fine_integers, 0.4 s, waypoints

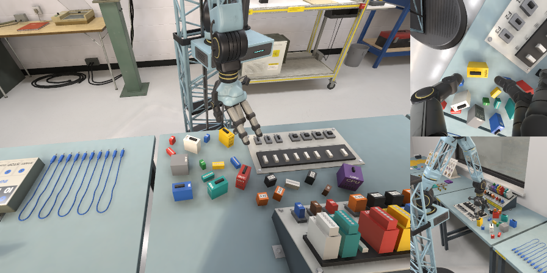R 460 -190 102, 4 1 -100, 98 20 4, 71, tips 0 -48 176, 30 125 157, 0 46 178, -30 125 157. Camera 964 -509 585, -67 30 -68, 44 90 -3
46043,-19023,10217,19758,24104,433,7087,0,-4825,17560,3034,12474,15671,0,4592,17771,-3034,12473,15672

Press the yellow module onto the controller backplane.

46052,-19006,9745,19751,24107,433,6803,0,-4625,17560,3034,12412,15661,0,4392,17771,-3034,12411,15662
